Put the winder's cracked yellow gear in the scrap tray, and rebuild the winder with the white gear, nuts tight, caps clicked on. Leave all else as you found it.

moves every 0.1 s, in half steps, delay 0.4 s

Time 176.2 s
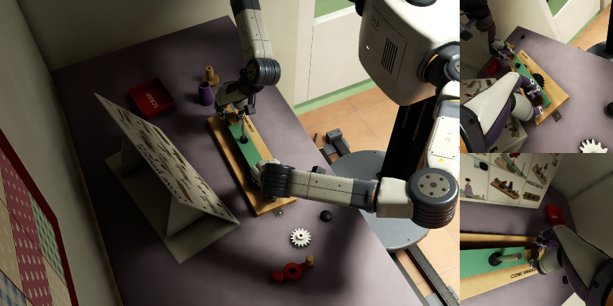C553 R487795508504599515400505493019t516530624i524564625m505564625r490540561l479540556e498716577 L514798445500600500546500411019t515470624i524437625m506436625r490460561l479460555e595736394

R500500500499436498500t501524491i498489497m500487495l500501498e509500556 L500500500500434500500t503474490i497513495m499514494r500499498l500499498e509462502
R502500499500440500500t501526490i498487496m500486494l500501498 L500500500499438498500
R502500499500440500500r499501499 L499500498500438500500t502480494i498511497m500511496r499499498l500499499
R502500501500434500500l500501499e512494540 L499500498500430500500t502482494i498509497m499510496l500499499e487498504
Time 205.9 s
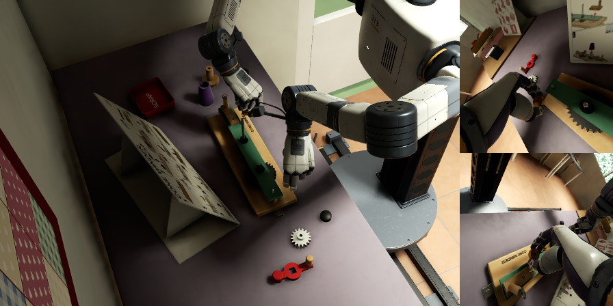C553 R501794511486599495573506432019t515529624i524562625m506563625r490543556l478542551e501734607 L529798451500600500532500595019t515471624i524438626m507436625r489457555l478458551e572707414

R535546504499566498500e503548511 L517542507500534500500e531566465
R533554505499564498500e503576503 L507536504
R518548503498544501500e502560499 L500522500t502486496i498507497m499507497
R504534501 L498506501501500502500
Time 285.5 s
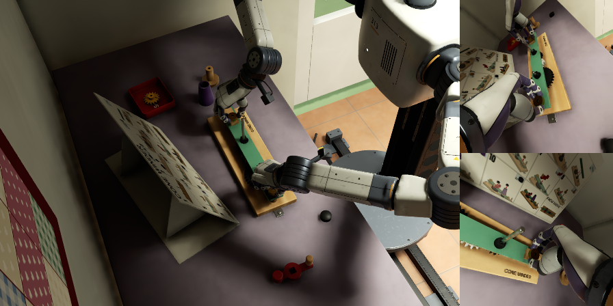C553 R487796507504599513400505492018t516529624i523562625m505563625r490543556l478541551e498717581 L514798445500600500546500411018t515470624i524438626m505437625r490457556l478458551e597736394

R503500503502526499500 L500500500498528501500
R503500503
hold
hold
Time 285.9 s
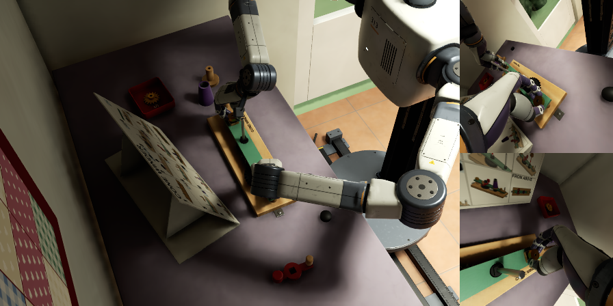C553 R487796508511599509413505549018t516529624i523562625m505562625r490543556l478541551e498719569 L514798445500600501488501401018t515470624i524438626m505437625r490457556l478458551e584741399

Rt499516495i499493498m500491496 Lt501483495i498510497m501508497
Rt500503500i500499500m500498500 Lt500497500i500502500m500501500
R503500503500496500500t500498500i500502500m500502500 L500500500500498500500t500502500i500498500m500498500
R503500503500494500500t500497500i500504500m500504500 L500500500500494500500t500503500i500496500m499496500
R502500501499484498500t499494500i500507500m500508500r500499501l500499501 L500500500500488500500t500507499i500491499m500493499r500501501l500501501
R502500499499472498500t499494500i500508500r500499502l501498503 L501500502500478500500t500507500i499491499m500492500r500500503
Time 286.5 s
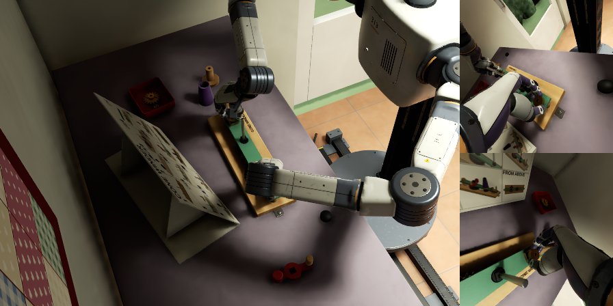C553 R487796508511599509415505552021t516527624i523563625m505563626r490543556l478541551e498720568 L514798445500600500484500401021t515472625i524437626m505436625r490457556l478458551e583741400

R502500499500452500500t499497500i500505500m501505500r500498506l500498505 L501500502500462500500t500504500i500495499m501496500r500502506l501502505e531490484
R502500499500432500500r500499504 L500500500500444500500i500499500r500501503l501501504
R504500499500410500500t500501500r500499506 L502500499500426500500t500499500m501501500r500503504l501502504
R504502501500396500500t500501500r500499505l501500502e507494584 L502502499500414500500r500502503l501501503e565482474
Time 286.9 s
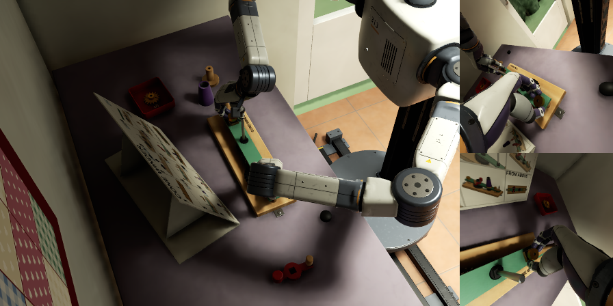C553 R487796508511599510409506542033t516522624i523569625m505570626r490542557l478540552e498719571 L514798445500600500493500400034t515478624i524429625m505429625r490458557l478459552e586741399

R502498501500394500500r500499503 L500498500501414502500r500501503
R502498501498398501500r500500502l501500502e514500588 L501498502501416502500r500500502l500500502e543460485
R502498501498406501500l500500502 L501498502501422502500r500500502
R502500501498414501500 L501498502500430500500r500500502l500500501
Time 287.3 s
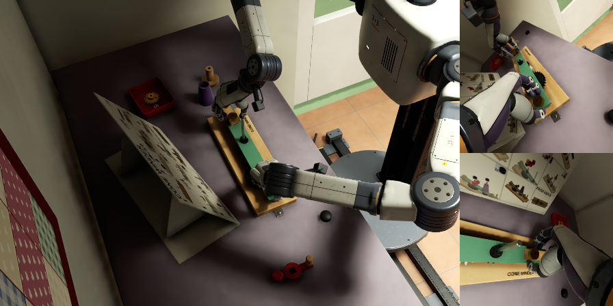C553 R487796508503599515402505483035t515522624i523571625m506572625r490541564l478539556e498717582 L514799445501600500542499409035t515478624i524428625m506428625r490460563l479461557e596738394

R501500502499420498500e516492552 L500500500500434500500r500499501l500500501e504466501
R499500502499426498500l500500501e515482535 L498500501500438500500
R499498502498430499500 L500500500500442500500
R501500502498434499500 L500500500500446500500
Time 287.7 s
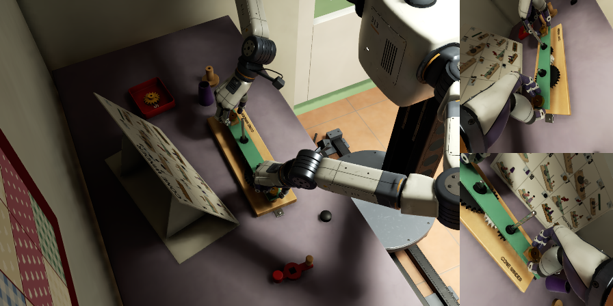C553 R488796508492599513435505424035t515522624i523571625m506572625r490541566l479539559e501717598 L514798445500600500584500446035t515478624i524428625m506428625r490461566l479461559e603730392

R498500501500436500500 L500500500500446500500
R498500499500436500500e495544518 L498498501501446502500e476500509
R500500500498436501500e492578521 L498500499501446502500
R499502504498434501500e491584513 L498500501500446500500
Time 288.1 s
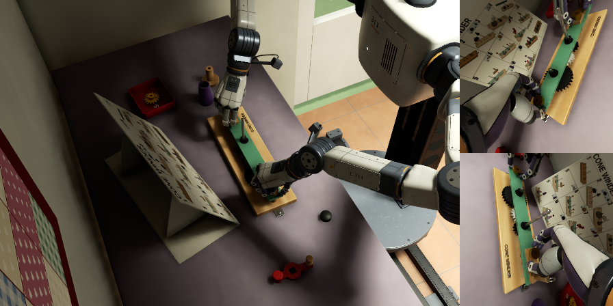C553 R488796508488599508481506402035t515522624i523571625m506572625r490541566l479539560e503715604 L514798445501600500599499485035t515478624i524428625m506428625r490460566l479461559e602728393

R497500505500422500500e489592497 L499500502499436498500
R499500502500406500500 L501500502499424498500
R499502502500396500500 L498502501500414500500
R498502501500390500500 L500504500500408500500
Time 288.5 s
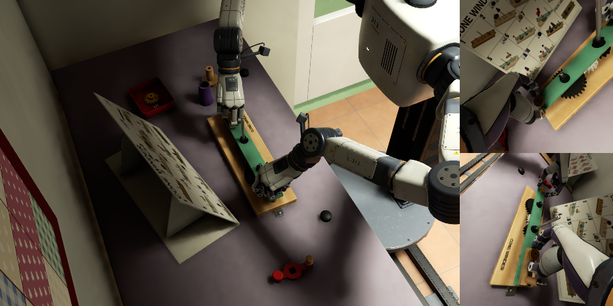C553 R487796508485599501527505404035t515522624i523571625m506572625r490541566l479539560e502727608 L514798445500600500597500524035t515478624i524428625m506428625r490460566l479461559e597728394

R498500499500386500500 L500500500500408500500e424510546
R496500499500386500500e480504401 L500500500499408498500
R498498499502402501500e488486412 L498500501499418498500e439508546
R498496499502426501500 L501500502499438498500e455488537
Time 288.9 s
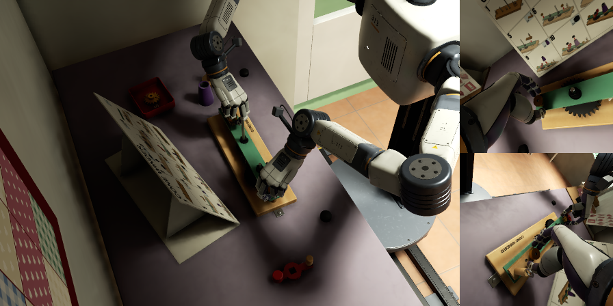C553 R487796509488599491584505445035t515522624i523571625m506572625r490541566l479539560e498740599 L514798445499600500567500574035t515478624i524428625m506428625r490460566l479461559e583729401

R498498501502454501500 L501498502499462498500e472476525
R499502502502480501500
R498500501
R499500498501500502500 L500502500500500500500
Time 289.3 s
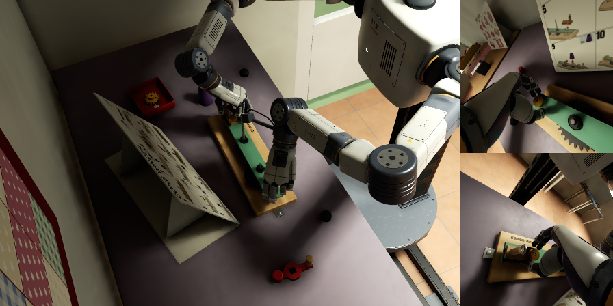C553 R487796508498599485599504516035t515522624i523571625m506572625r490541566l479539560e496739582 L514798445500600500512500599035t515478624i524428625m506428625r490460566l479461559e570730409

hold
hold
hold
hold
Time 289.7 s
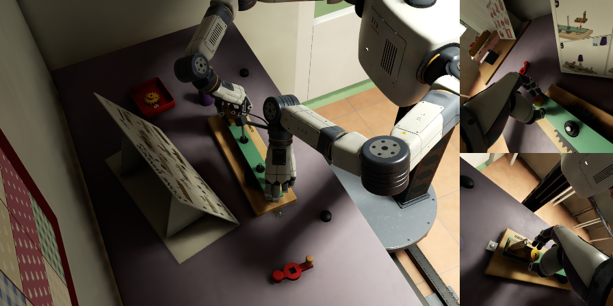C553 R487796508498599485598505521035t515522624i523571625m506572625r490541566l479539560e496739580 L514798445500600500509500600035t515478624i524428625m506428625r490460566l479461559e569728411

L499500498
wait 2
Rt500501500m500499500 Lt500499500i500501500m500501500
Rt500505500i500496500m500495500 Lt500495500i500505500m500505500
hold
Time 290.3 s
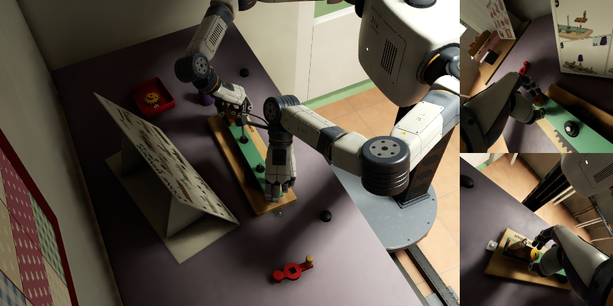C553 R487796508498599485598505521035t515522624i523571625m506572625r490541566l479539560e496739579 L514798445500600500509500600035t515478624i524428625m506428625r490460566l479461559e569728411

Rt500504500m500495500 Lt500496500i500505500m500505500
Rt500504500i500496500m500495500 Lt500496500i500505500m500505500
Rt500504500m500495500 Lt500496500i500505500m500505500
R500500500500502500500t500499500i500496500m500495500 L502500499500502500500t500501500i500505500m500499500
R500500500500506500500i500496501m500500499 L502500499500504500500t500495499i499503499m500503499
